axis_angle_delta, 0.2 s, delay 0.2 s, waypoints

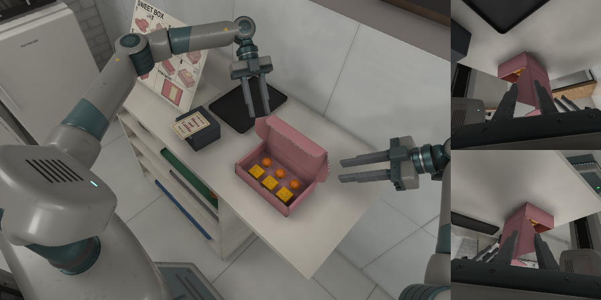R 654 -186 151, -36 68 -64, -88 -47 -1, 40. L 651 125 150, -36 -68 -64, 88 -47 0, 40. Camera 128 -266 819, 41 43 -80, 72 -69 0

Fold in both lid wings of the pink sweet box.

right position: 0.3 0.0 -0.1; rotation: -0.73 0.38 -0.57 0.2
left position: 0.2 0.0 -0.1; rotation: 0.79 0.32 0.53 0.1
